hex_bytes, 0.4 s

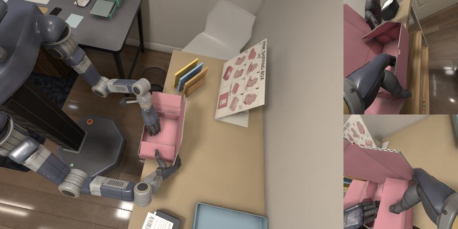R 43 888 203, -7 45 89, 93 36 -11, 95, tips 17 -8 123, 21 95 126, 4 107 125, -13 107 122, -28 104 102. L -59 953 378, 0 100 6, -38 -5 92, 96, tips 16 7 123, 21 -106 124, 4 -106 125, -13 -107 122, -28 -104 102. Base. Camera 1753, 6 91 42, 100 -7 0

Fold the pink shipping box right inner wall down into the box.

74B86A9206E68536F80007F67FE7F38008847E48008008008008008008008008008057FF80080080080001F800800800800800800800800800800800800800800800800800800
